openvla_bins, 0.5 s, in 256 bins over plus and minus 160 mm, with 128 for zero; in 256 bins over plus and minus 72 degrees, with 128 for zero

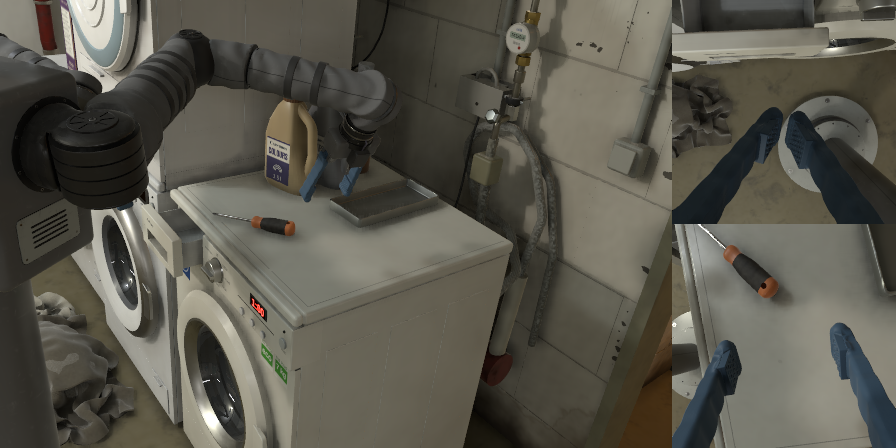R -19 -70 1321, -35 61 71, 84 -14 53, 80. L -458 -48 1402, 18 81 56, 38 47 -80, 5. Camera 1575, 8 -87 -48

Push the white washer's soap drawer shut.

87 145 181 140 78 118 156 132 176 185 130 141 127 0
